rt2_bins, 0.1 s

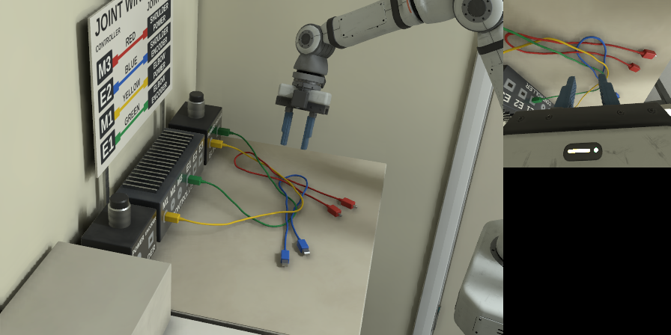R 595 42 106, -4 42 -91, -100 -10 0, 36. Camera 103 1393 868, 35 -79 -50, -90 -43 6

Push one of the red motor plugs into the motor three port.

0 115 134 127 128 128 153 172
